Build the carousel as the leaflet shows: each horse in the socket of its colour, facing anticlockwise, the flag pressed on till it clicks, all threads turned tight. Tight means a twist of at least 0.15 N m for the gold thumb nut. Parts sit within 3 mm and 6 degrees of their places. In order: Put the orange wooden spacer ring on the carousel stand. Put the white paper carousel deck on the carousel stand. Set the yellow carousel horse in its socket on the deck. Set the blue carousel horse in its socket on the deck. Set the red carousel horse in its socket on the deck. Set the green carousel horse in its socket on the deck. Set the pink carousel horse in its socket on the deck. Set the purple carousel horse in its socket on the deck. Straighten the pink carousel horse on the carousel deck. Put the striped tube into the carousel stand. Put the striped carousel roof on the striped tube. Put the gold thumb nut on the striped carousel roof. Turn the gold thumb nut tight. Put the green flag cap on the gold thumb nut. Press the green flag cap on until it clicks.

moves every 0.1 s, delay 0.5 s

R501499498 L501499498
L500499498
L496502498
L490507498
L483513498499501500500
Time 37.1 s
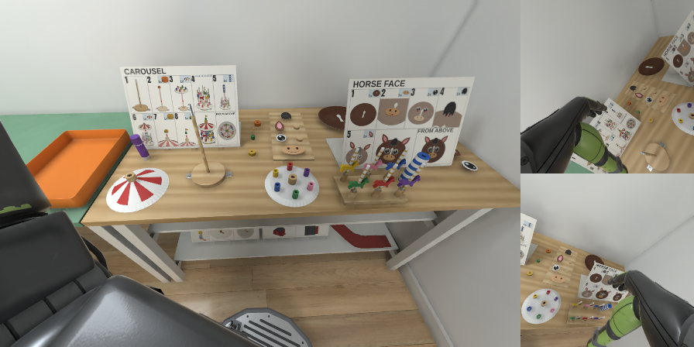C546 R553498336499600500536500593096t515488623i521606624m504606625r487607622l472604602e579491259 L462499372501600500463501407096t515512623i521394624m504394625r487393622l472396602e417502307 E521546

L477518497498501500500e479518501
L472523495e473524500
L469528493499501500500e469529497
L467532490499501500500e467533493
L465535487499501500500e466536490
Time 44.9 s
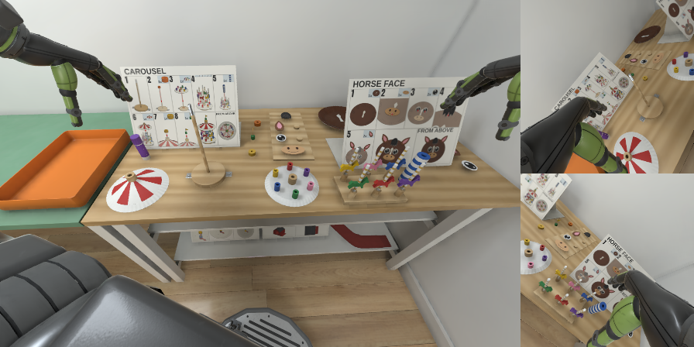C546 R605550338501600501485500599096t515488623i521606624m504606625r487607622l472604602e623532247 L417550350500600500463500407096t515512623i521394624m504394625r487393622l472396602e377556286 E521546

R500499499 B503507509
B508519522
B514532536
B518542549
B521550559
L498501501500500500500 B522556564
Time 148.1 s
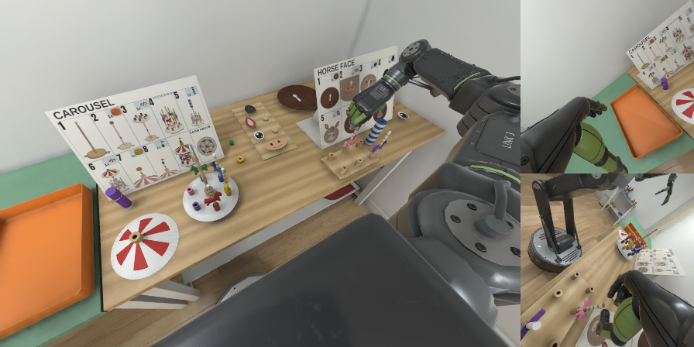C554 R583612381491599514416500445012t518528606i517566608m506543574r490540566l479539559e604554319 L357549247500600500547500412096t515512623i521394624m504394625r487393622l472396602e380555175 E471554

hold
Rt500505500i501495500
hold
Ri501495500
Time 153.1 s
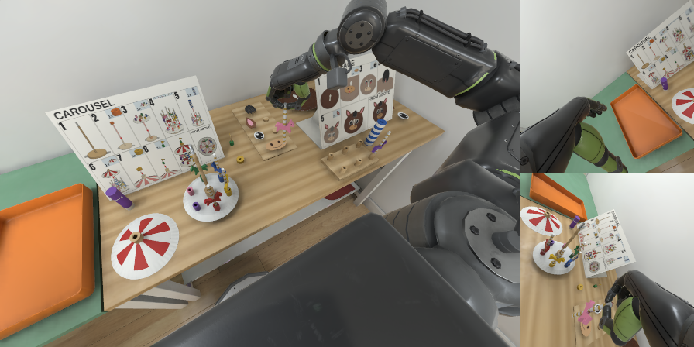C554 R510574356503598518406496535000t517535606i519554608m507546562r490542556l478541551e599546324 L357549247500600500547500412096t515512623i521394624m504394625r487393622l472396602e380555175 E471554

R447499494501518501500
R450499484501519501500e431482507
R453499475501520501500e430482500
R457500467502520501500e432485494
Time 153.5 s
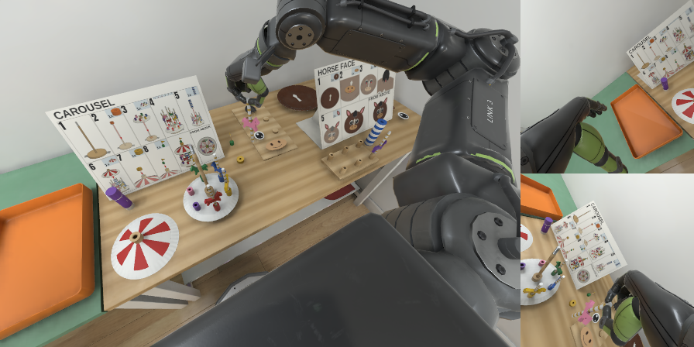C554 R487570354507598516419496558000t517535606i519554608m507546562r490542556l478541551e575538338 L357549247500600500547500412096t515512623i521394624m504394625r487393622l472396602e380555175 E471554

R462505462501519501500e433490488
R469518465501521501500e438492483
R476531472501522501500t502505498r500501499e444495480
R486542484501521501500e457500483
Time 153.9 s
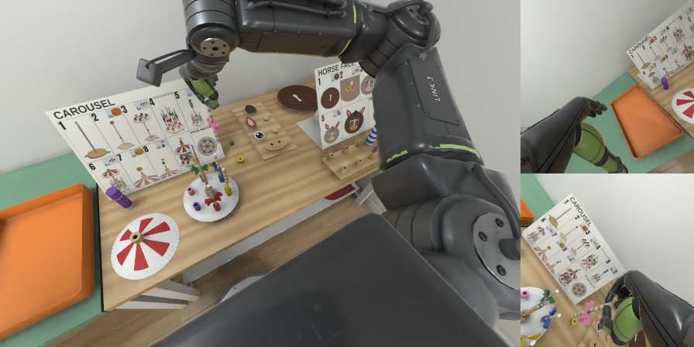C554 R464570350511598515438495578000t517535606i519554608m507546562r490542556l478541551e545531342 L357549247500600500547500412096t515512623i521394624m504394625r487393622l472396602e381555175 E471554

R495547494501518501500e469510489
R501542499501514501500e478518495
R502533499500511500500e484519497
R501523499500506500500
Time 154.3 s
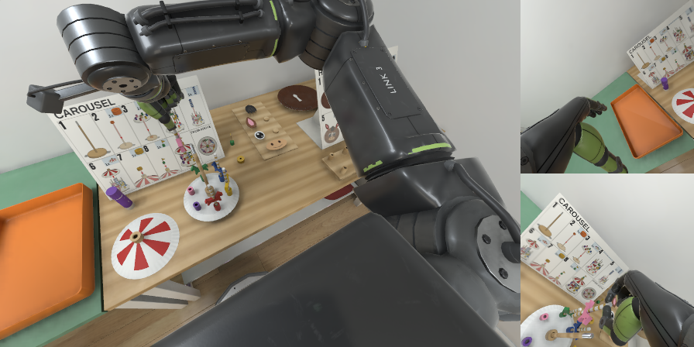C554 R449575336514598513465493593000t517535606i519554608m507546562r490542556l478541551e519527336 L357549247500600500548500412096t515512623i521394624m504394625r487393622l472396602e381555175 E471554

R501518499
R501509499
hold
hold
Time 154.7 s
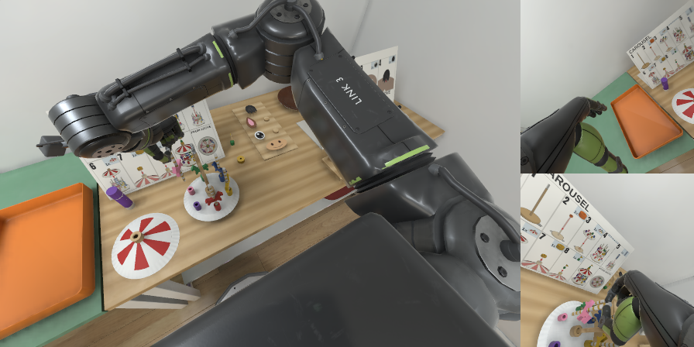C554 R446594333517598510489492599000t518535606i519554608m507546562r490543556l478541551e509533333 L358549247500600500547500412096t515512623i521394624m504394625r487393622l472396602e381555175 E471554

hold
hold
hold
hold
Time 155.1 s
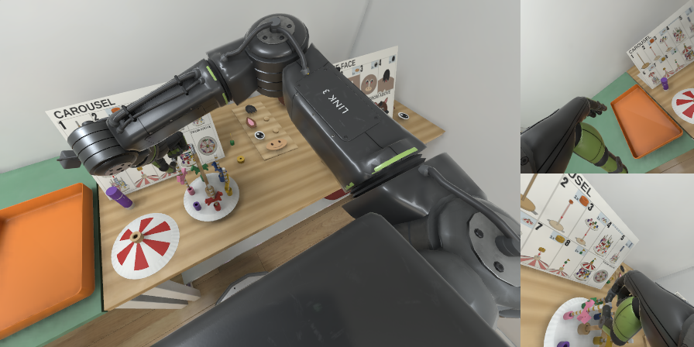C554 R446600333517598509493492599000t518535606i519554608m507546562r490543556l478541551e507536333 L358549247500600500547500412096t515512623i521394624m504394625r487393622l472396602e381555175 E471554

R503499500
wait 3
R500501499500500499500
R500504499500500498500
R500506499500500498500
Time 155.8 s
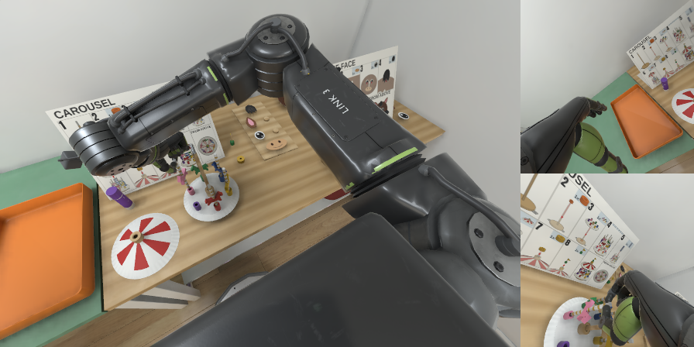C554 R446600333517598509492492599000t518535606i519554608m507546562r490543556l478541551e508536333 L358549247500600500547500412096t515512623i521394624m504394625r487393622l472396602e381555175 E471554

R501507500
R501509500
R502511500
R502511499
R501510499
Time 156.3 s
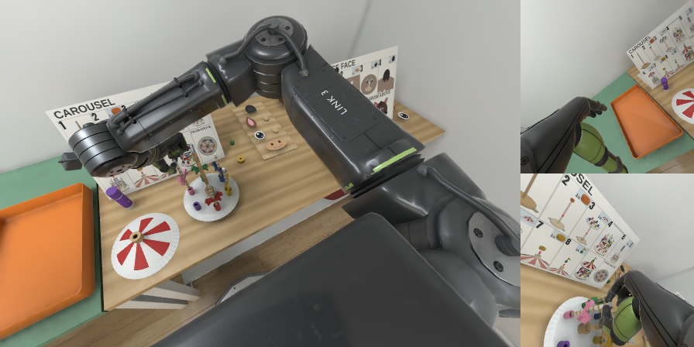C554 R446602333519598509492492599000t518535606i519554608m507546562r490543556l478541551e506537333 L358549247500600500547500412096t515512623i521394624m504394625r487393622l472396602e381555175 E471554

hold
hold
hold
hold
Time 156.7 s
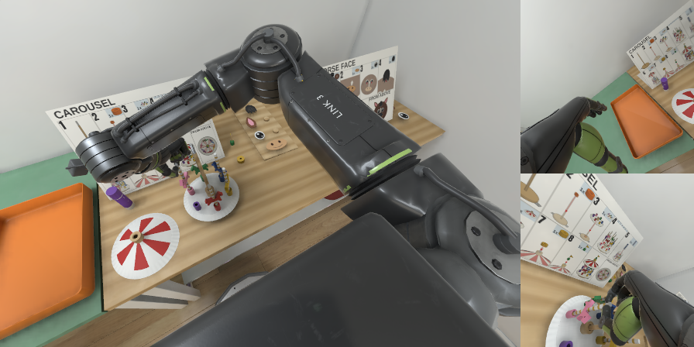C554 R446607333520598509492492599000t518535606i519554608m507546562r490543556l478541551e506540333 L358549247500600500547500412096t515512623i521394624m504394625r487393622l472396602e381555175 E471554

hold
Rt500502499i501497498
Rt499500500i500499500
Rt500498500i500502500
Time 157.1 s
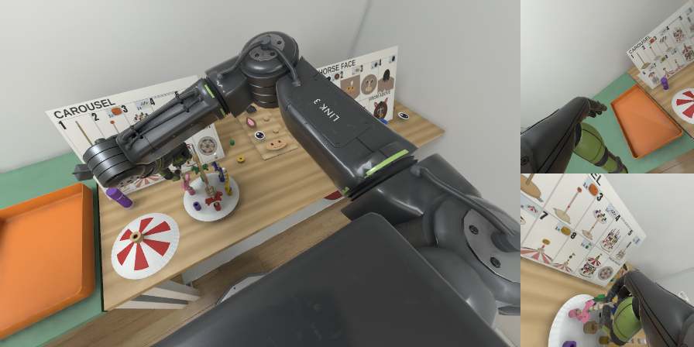C554 R446609333520598509492492599000t518535606i519554608m507546562r490543556l478541551e505541333 L358549247500600500547500412096t515512623i521394624m504394625r487393622l472396602e381555175 E471554

Rt500496500i499505500
Rt500491499i498512499m500499503r500499502l500499501
Rt500493501m500498507r501497503l500498505
Rt500498501i499506500m500498507r500498506
Rm500499507r500499504
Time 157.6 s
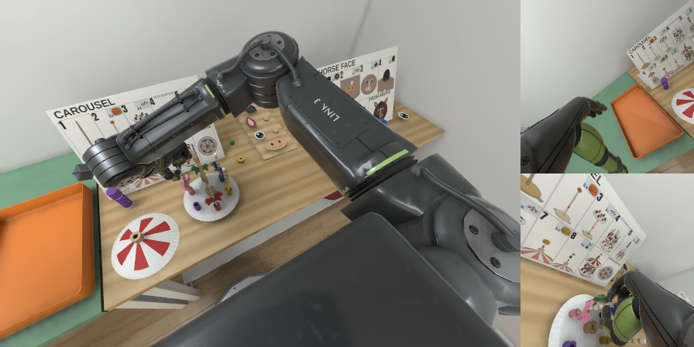C554 R446608333520598509492492599001t517534606i519554608m507546562r490543556l478541551e505541333 L358549247500600500547500412096t515512623i521394624m504394625r487393622l472396602e381555175 E471554

Rm500500505l501500502
Rr500500502l501500502
Rr500500502
Rr500500502l500500502
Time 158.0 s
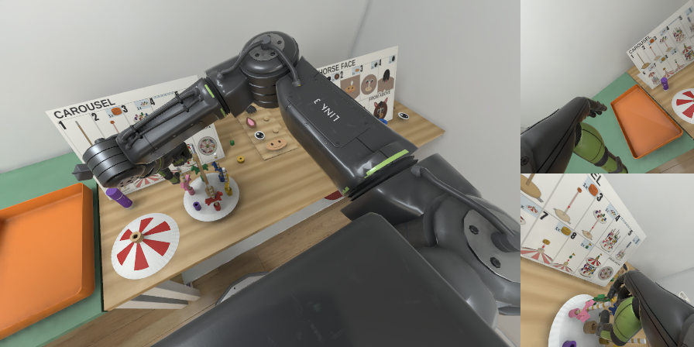C554 R446608333520598509492492599013t517527607i517566608m507543569r490540559l478539555e505541333 L358549247500600500547500412096t515512623i521394624m504394625r487393622l472396602e381555175 E471554

R502494500r500500502l500500502
R502485500m500500501r500500502
R506479509500497500500r500500502
R515479524500492500500e526483511
R523482536499488500500e540483516
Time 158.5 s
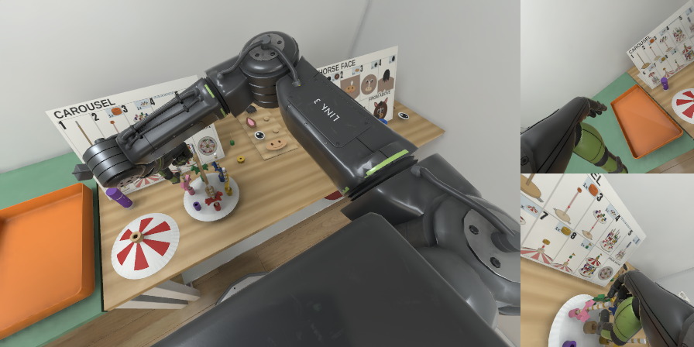C554 R446608333520598509492492599012t517528607i517566608m507543573r490540563l479539557e505541333 L358549247500600500547500412096t515512623i521394624m504394625r487393622l472396602e381555175 E471554

R527486543499486500500e548488517
R528489546499486500500e552493515
R527488546499485501500e551495511
R529488544500485501500
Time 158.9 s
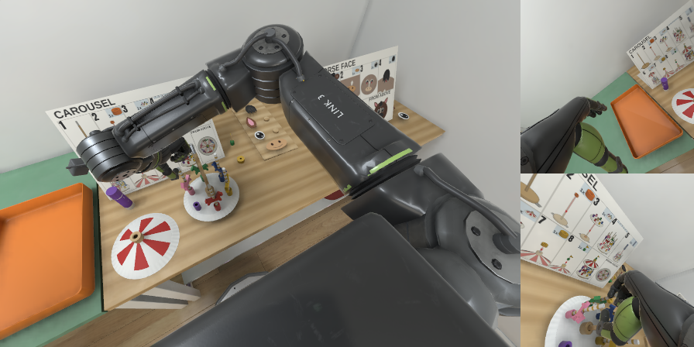C554 R447602336519598510489492599012t517528607i517566608m507543574r490540566l478539559e512536335 L358549247500600500547500412096t515512623i521394624m504394625r487393622l472396602e381555175 E471554

R534490541500486500500
R540493536499485500500
R547495529499484500500
R552498519500483500500e564505490
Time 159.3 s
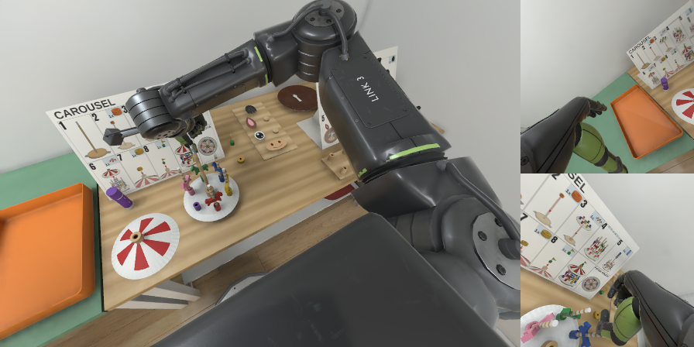C554 R458597354517598512469494595012t517528607i517566608m507543574r490540566l478539559e533532341 L358549247500600500547500412096t515512623i521394624m504394625r487393622l472396602e381555175 E471554

R555501509500482499500
R555502502499483499500
R555503500499485499500
R556504500499485499500
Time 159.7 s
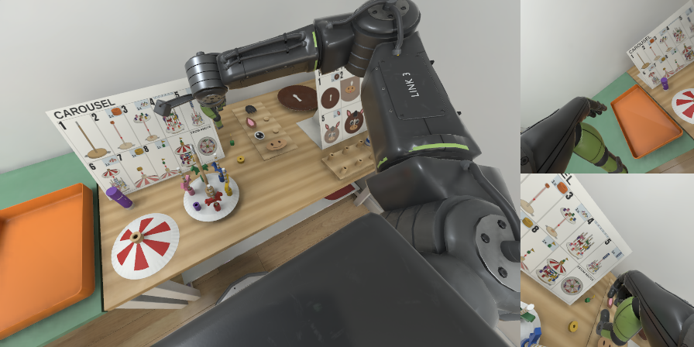C554 R475593372513598515445495584012t517528607i517566608m507543574r490540566l478539559e559534342 L357549247500600500547500412096t515512623i521394624m504394625r487393622l472396602e381555175 E471554

R556504500499485499500
R556504500499485499500
R556504500499485499500
R556504500499485499500
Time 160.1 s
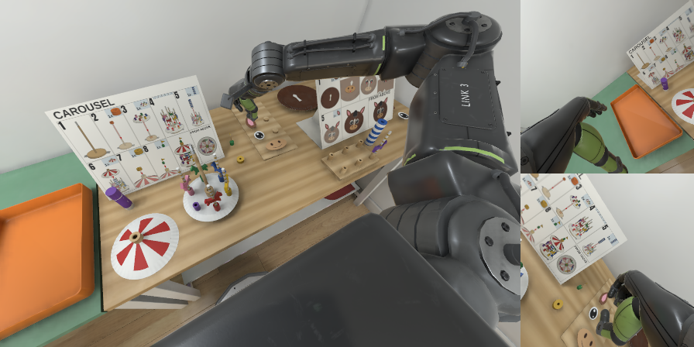C554 R498594375510598517426495567012t517528607i517566608m507543574r490540566l478539559e585539333 L357549246500600500547500412096t515512623i521394624m504394625r487393622l472396602e380555175 E471554

R556504500499484499500
R555504500499484499500
R555504500499484499500
R555504500499484499500
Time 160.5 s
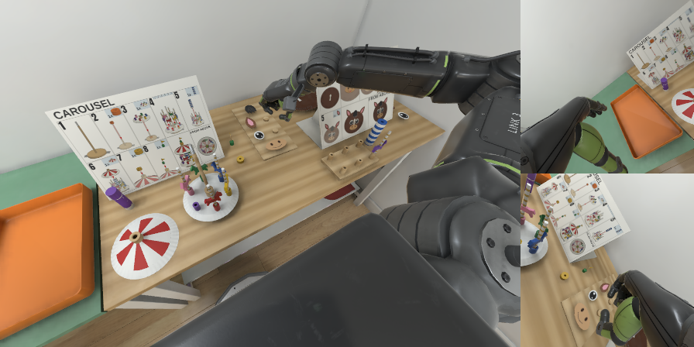C554 R522596375506598518413496549012t517528607i517566608m507543574r490540566l478539559e605547318 L357549247500600500547500412096t515512623i521394624m504394625r487393622l472396602e380555175 E471554

R555504500499485499500
R554504500499485499500e505509489 Le501500500
R554504500498485499500
R554503500499484499500
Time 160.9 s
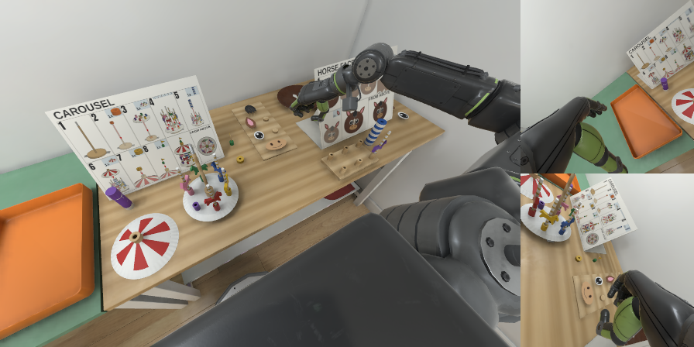C554 R542598375503598519405497531012t517528607i517566608m507543574r490540566l478539559e615553305 L357549247500600500547500412096t515512623i521394624m504394625r487393622l472396602e380555175 E471554

R555503500499484498500
R554504501499485498500
R554504501499485499500
R551504500499485498500
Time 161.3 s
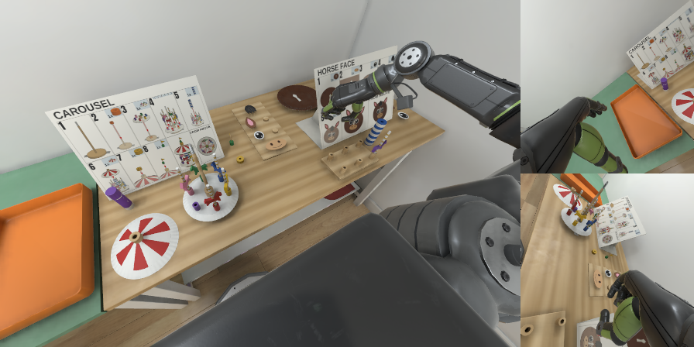C554 R566600375499598518400497509012t517528607i517566608m507543574r490540566l478539559e618557299 L357548247500600500547500412096t515512623i521394624m504394625r487393622l472396602e380555175 E471554

R547503500498485498500
R535507501498488498500
R519512501
R508512500
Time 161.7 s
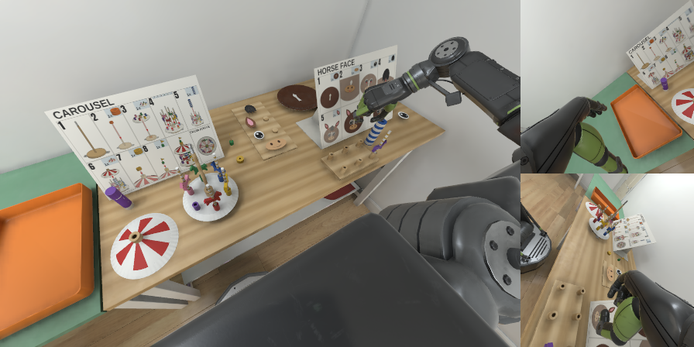C554 R592602375495598517401498484012t517528607i517566608m507543574r490540566l478539559e616555302 L357548247500600500547500412096t515512623i521394624m504394625r487393622l472396602e380555175 E471554

R503506500
hold
R499499500
hold
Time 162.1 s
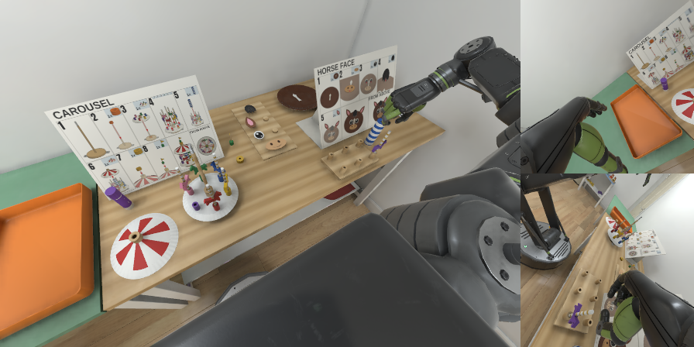C554 R607604375493599515405498469012t517528607i517566608m507543574r490540566l478539559e611552310 L357548247500600500547500412096t515512623i521394624m504394625r487393622l472396602e380555175 E471554

hold
hold
hold
hold
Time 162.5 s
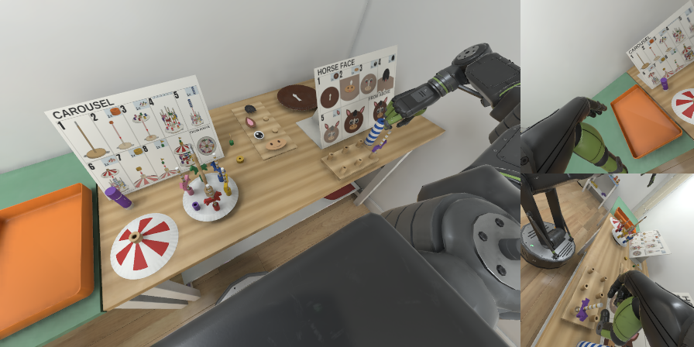C554 R608607375494599515405499469012t517528607i517566608m507543574r490540566l478539559e611552311 L357548247500600500547500412096t515512623i521394624m504394625r487393622l472396602e380555175 E471554

R498499499
R497500499
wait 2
R500499500
hold
R499505500
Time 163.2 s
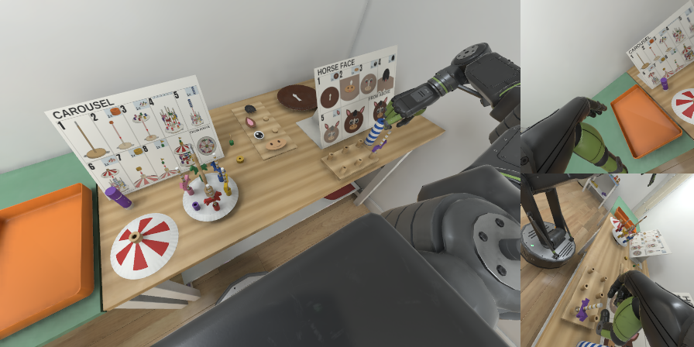C554 R608607375494599515405499469012t517528607i517566608m507543574r490540566l478539559e611552310 L357548247500600500547500412096t515512623i521394624m504394625r487393622l472396602e380555175 E471554

R499512499501499500500
R500516499
R500515500
R499509500
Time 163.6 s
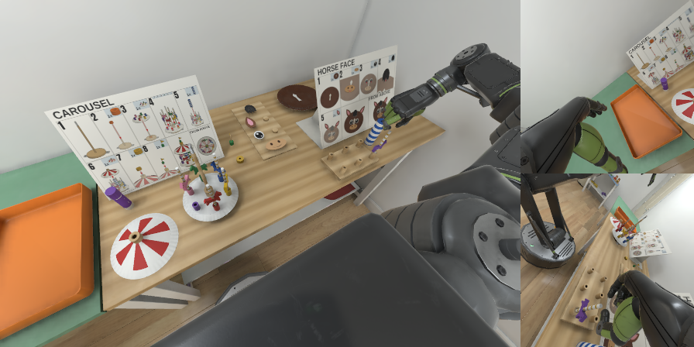C554 R608607375494599515405499469012t517528607i517566608m507543574r490540566l478539559e611552310 L357548247500600500547500412096t515512623i521394624m504394625r487393622l472396602e380555175 E471554

hold
hold
hold
hold
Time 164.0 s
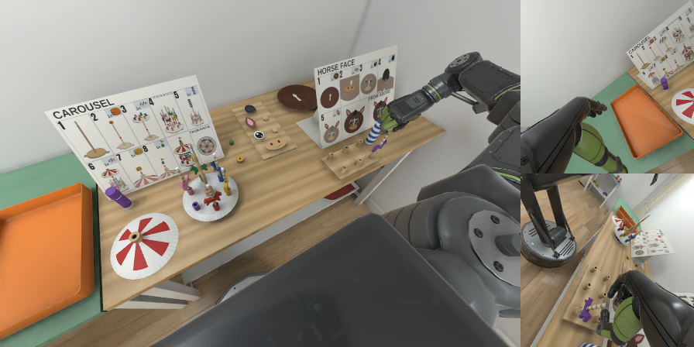C554 R608613375494599516405499468012t517528607i517566608m507543574r490540566l478539559e611553311 L357548247500600500547500412096t515512623i521394624m504394625r487393622l472396602e380555175 E471554

Rt500505500i501495500
hold
Ri501495500
Ri500495500
Rt500501500i500495500
Rt500502500i500495500
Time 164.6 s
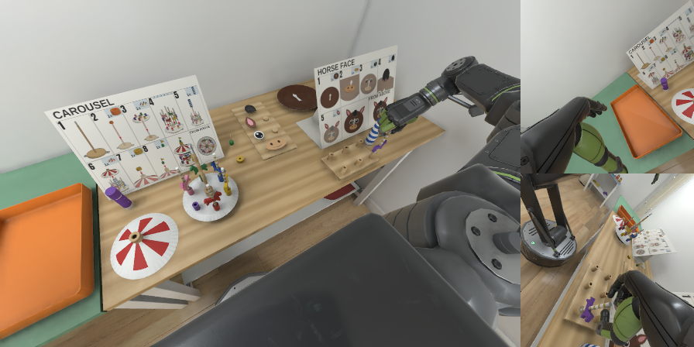C554 R607614375494599516405499468010t517529607i518565608m507543574r490540566l478539559e611553311 L357548247500600500547500412096t515512623i521394624m504394625r487393622l472396602e380555175 E471554

Rt500503500i501495500
Rt500504499i501495499
Rt500500499i500499499
Rt500502498i500497498m500500498r500500499l501500499
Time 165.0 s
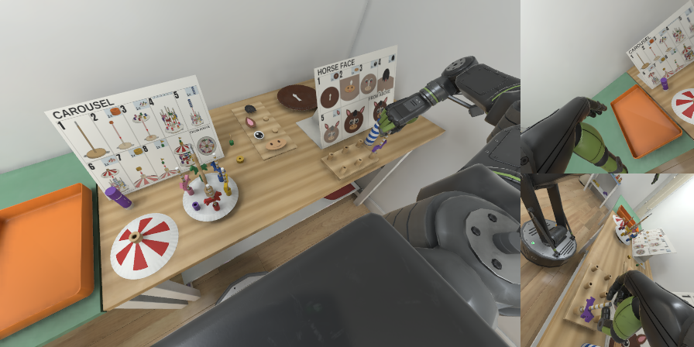C554 R607614375494599516405499468003t517533607i518559608m507543574r490540566l478539559e611553311 L357548247500600500547500412096t515512623i521394624m504394625r487393622l472396602e380555175 E471554

Rt501504497i501496497m500500497r500500497l501500497
Rm500500497
Rt501505498i501495498m500500497r500500497l501500497
Rm500500497r500500497
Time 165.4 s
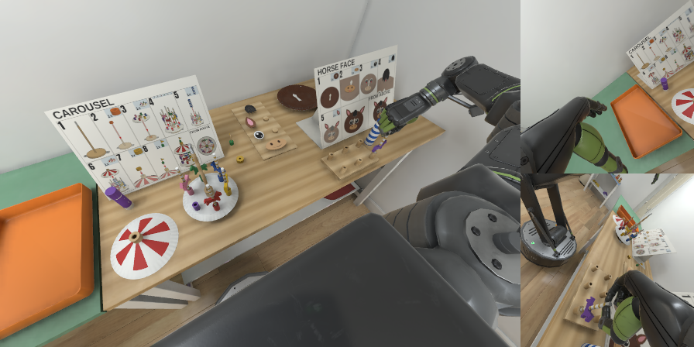C554 R607614375494599516405499468000t517535607i519554609m507543574r490540566l478539559e611553311 L357548247500600500547500412096t515512623i521394624m504394625r487393622l472396602e380555175 E471554

Rm500500497l500500498
R500498500m500500497r500500497l500500498
R500491500
R500482500m500500497r500501497l500501498
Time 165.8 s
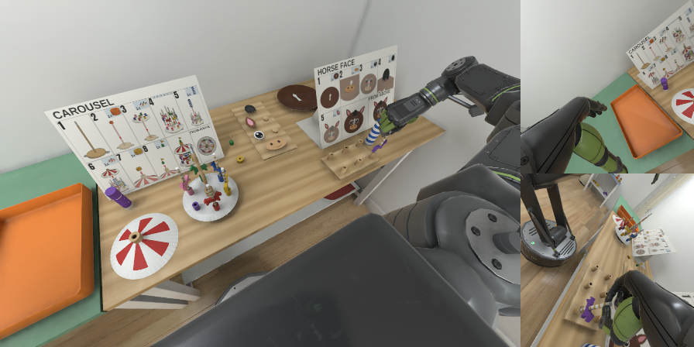C554 R607614375494599516405499468000t518535606i519554608m507543571r490540563l479539556e611553311 L357548247500600500547500412096t515512623i521394624m504394625r487393622l472396602e380555175 E471554

R500479499
R500480499m500500497l500501498
R500487499m500501498r499501499l500501499
R499494500
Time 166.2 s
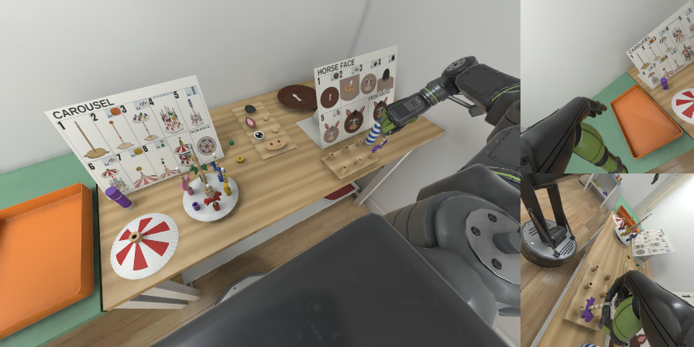C554 R608614375494599516405499468000t518535606i519554608m507543567r490540560l479539554e611553311 L357548247500600500547500412096t515512623i521394624m504394625r487393622l472396602e380555175 E471554

hold
Rm500501499r500501499l500501499
hold
hold
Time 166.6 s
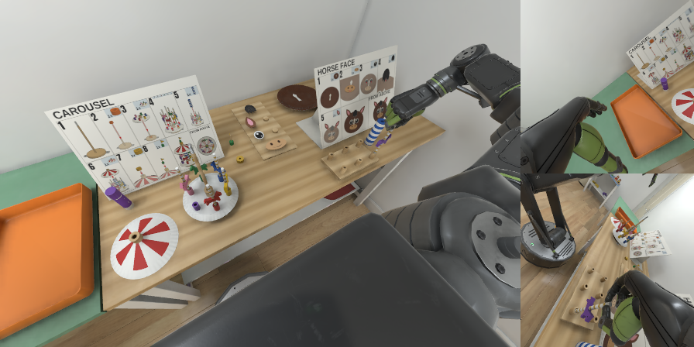C554 R608606375494599516405499468000t518535606i519554608m507544564r490541557l479541552e612552310 L357548247500600500547500412096t515512623i521394624m504394625r487393622l472396602e380555175 E471554

R490496496500502500500
R479492492500504500500
R468487487500505501500
R459483485500507501500e513512474 Le501500500
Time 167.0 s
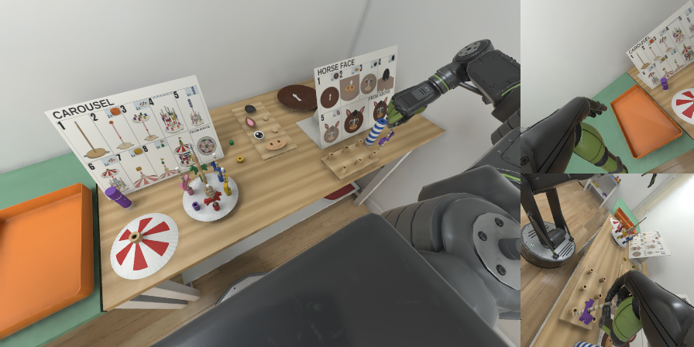C554 R608605375494599516405499468000t518535606i519554608m507545563r490542556l478542551e612552310 L357548247500600500547500412096t515512623i521394624m504394625r487393622l472396602e380555175 E471554

R453481483500508501500e511512476
R451480482500508501500e508510480
R450480482500508501500e505509486
R450481483500508501500
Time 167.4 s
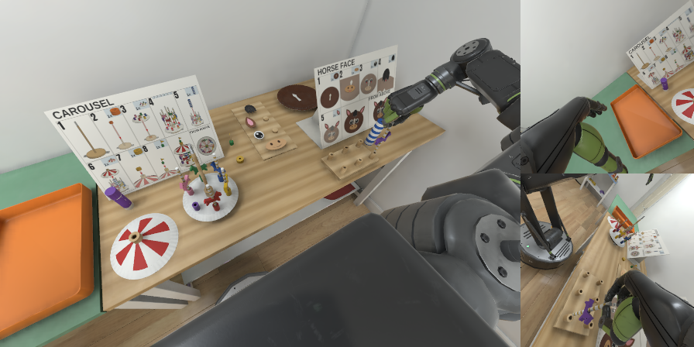C554 R599602372495599516404499472000t518535606i519554608m507545562r490542556l478542551e616554303 L357548247500600500547500412096t515512623i521394624m504394625r487393622l472396602e380555175 E471554

R450481483500508501500
R450481482500507502500
R450481482500507502500
R450481483500508501500
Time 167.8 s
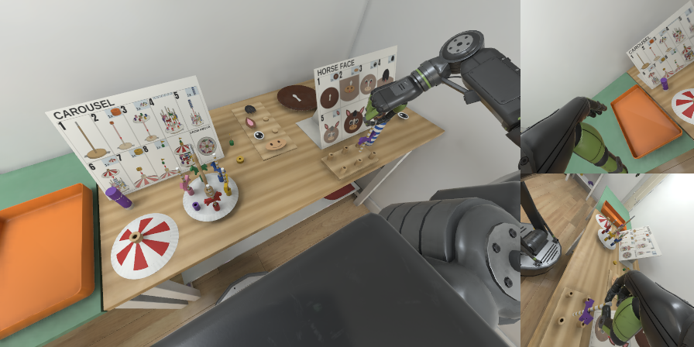C554 R576594364496599516401499485000t518535606i519554608m507545562r490542556l478542551e619559294 L357549247500600500547500412096t515512623i521394624m504394625r487393622l472396602e380555175 E471554

R450481483500508501500
R450481483500508502500
R451481483500508502500
R451481482500508501500
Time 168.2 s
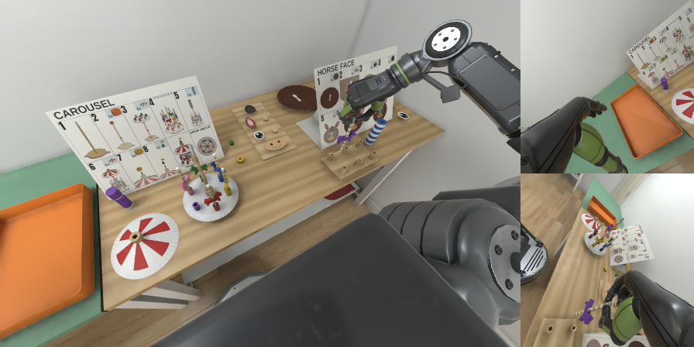C554 R557586357497599517400498495000t518535606i519554608m507545562r490542556l478542551e620559293 L357549247500600500547500412096t515512623i521394624m504394625r487393622l472396602e380555175 E471554

R450482482500508501500
R449484482500509501500
R449487482500509502500e474475533
R448490482500508502500
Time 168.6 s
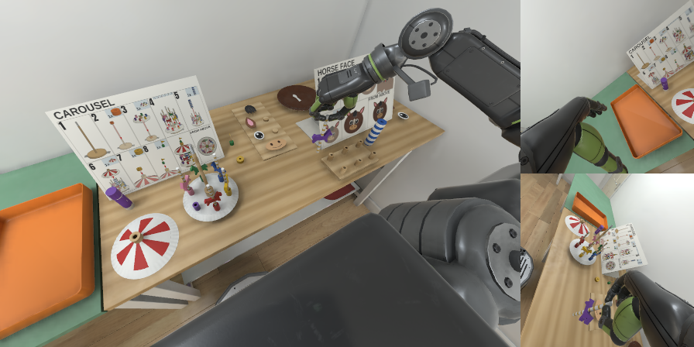C554 R533577349498598517400497508000t518535606i519554608m507545562r490542556l478542551e617554300 L357549247500600500547500412096t515512623i521394624m504394625r487393622l472396602e380555175 E471554

R448493482500507502500
R448497481500507501500
R448498480500508501500e449467531
R448499480500508502500e443466525
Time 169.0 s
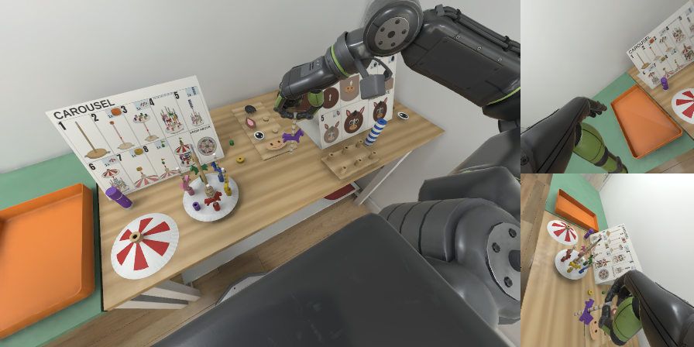C554 R514572342500598517402496519000t518535606i519554608m507545562r490542556l478542551e608545315 L357549247500600500547500412096t515512623i521394624m504394625r487393622l472396602e380555175 E471554

R448499481500508502500
R448499481500508502500
R448501480500509502500
R450505481500509501500e431481505
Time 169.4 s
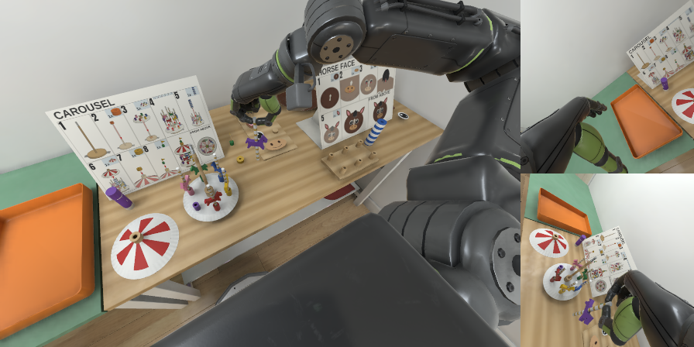C554 R488570332501598517405496531000t518535606i519554608m507545562r490542556l478542551e589532329 L357549247500600500547500412096t515512623i521394624m504394625r487393622l472396602e380555174 E471554

R456516483501509501500e435489501
R464529485501510502500e441500500
R479542491500509502500e455513502
R493548496500508501500
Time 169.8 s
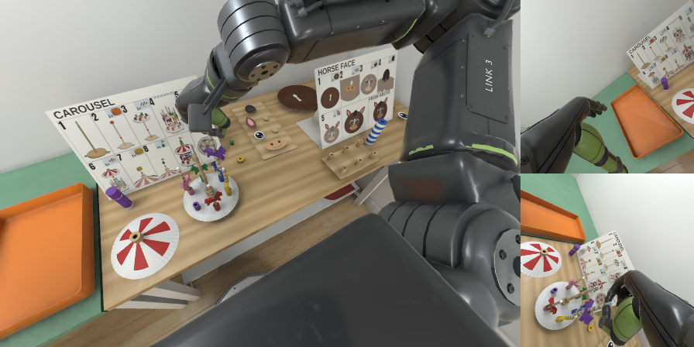C554 R468570325502599517409494542000t518535606i519554608m507545562r490542556l478542551e561520337 L357549247500600500547500412096t515512623i521394624m504394625r487393622l472396602e381555175 E471554

R500544499501507501500
R502534499501505501500
R502525499
R502518499
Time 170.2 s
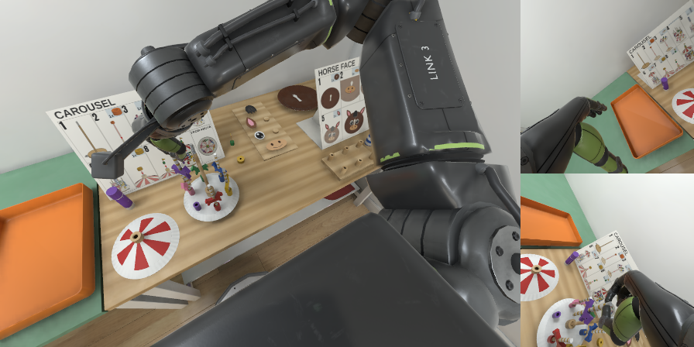C554 R453582320503598517416494554000t518535606i519554608m507545562r490542556l478542551e537519338 L357549247500600500547500412096t515512623i521394624m504394625r487393622l472396602e381555175 E471554

R501509499
hold
hold
R502499500t501504499i501495497r500501500
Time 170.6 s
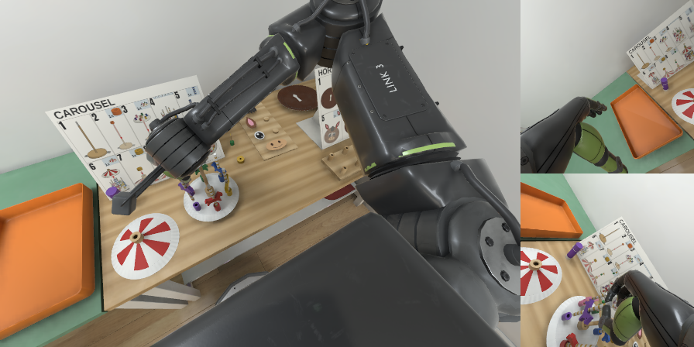C554 R452600320504598517420493560000t518535606i519554608m507545562r490542556l478542551e529528340 L357549247500600500547500412096t515512623i521394624m504394625r487393622l472396602e381555175 E471554

hold
hold
hold
hold
hold
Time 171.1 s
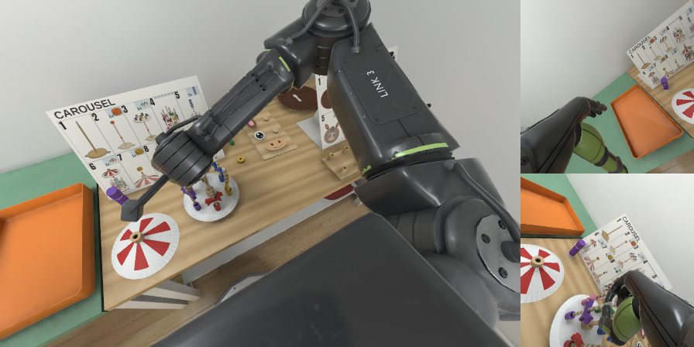C554 R452601320504598518420493560000t518535606i519553608m507545562r490543556l478542551e528530340 L357549247500600500547500412096t515512623i521394624m504394625r487393622l472396602e381555175 E471554

R503498500
hold
hold
R502499500
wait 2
